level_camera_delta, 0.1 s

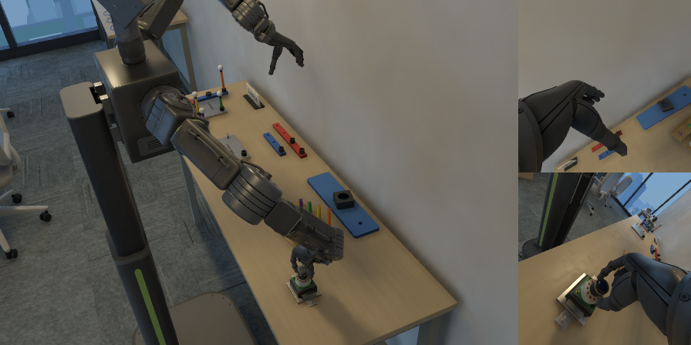R 25 1006 919, -2 100 0, -52 -1 85, 16, tips 3 19 104, 22 58 106, 5 38 58, -8 35 52, -18 34 47. L 23 598 1348, 0 100 0, -91 0 -42, 81, tips 13 10 103, 18 -89 104, 3 -90 105, -11 -90 102, -24 -88 86. Base. Camera 1079, -6 58 81, 100 9 0

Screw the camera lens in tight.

R500500500500500500489t496509500i505492499m500500500l500500500 L500500500500500500500 B500500500
